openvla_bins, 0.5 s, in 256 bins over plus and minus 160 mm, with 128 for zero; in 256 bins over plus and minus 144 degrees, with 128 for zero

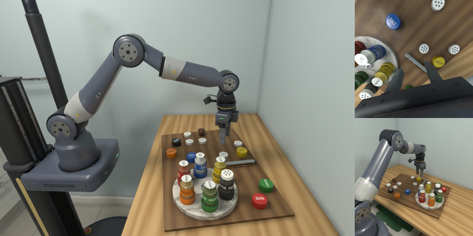R 187 75 786, 7 90 42, 46 -40 79, 54. Base. Camera 556, -6 -90 -43

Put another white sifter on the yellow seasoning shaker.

137 163 180 128 128 128 126 128 128 128
